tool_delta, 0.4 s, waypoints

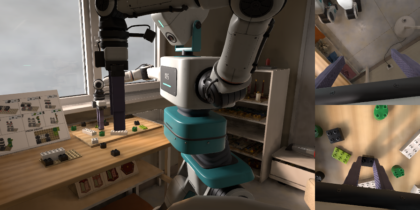R -347 431 1334, 0 100 0, 48 0 -88, 31. L -100 151 543, 0 100 0, 25 0 -97, 128. Base. Camera 467, 0 22 98, 100 0 0

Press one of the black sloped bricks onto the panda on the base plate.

R431600462500500445470 L500500500
